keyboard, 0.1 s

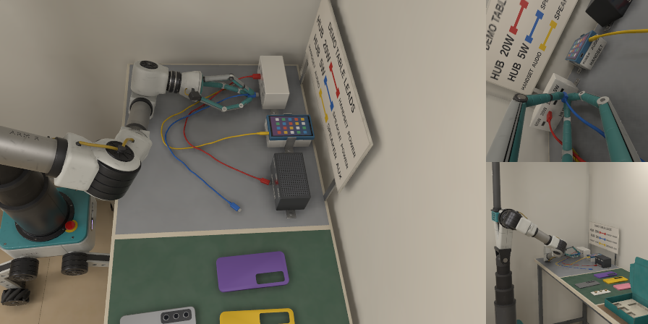R 99 868 746, 97 23 5, -23 97 0, 2, tips 0 -14 197, 4 2 199, -3 2 199. Base. Camera 905, 8 85 51, 100 -9 0

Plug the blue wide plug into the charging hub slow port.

> d2 z36
